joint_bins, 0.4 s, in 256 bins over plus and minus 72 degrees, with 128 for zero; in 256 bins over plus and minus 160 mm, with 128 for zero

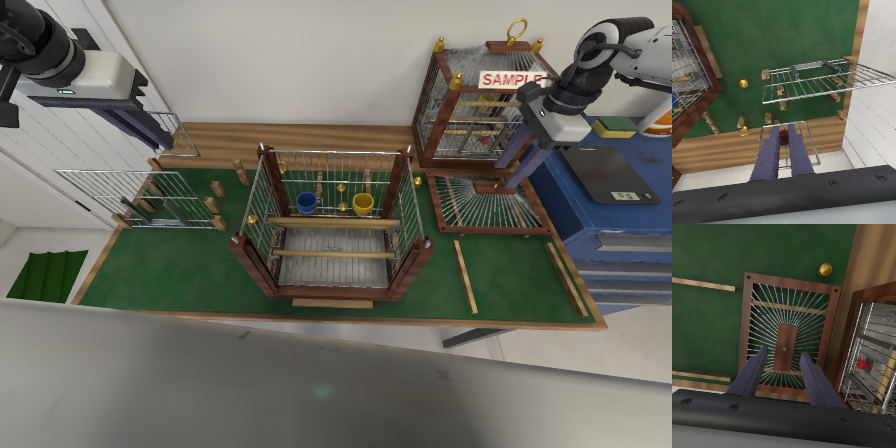R joints 100 36 -118 57 -70 76 -78, 595 -339 935, 0 0 -100, 100 9 0, 54. L joints 113 76 -100 118 -96 85 -134, 464 371 1061, 36 6 -93, -10 100 2, 14. Torso joints 395. Base. Head 7 57. Camera 139 8 1351, 54 7 -84, 12 -99 0

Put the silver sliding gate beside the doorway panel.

128 128 128 128 128 128 128 108 135 152 137 137 132 144 111 0 128 128 128 128 128 128
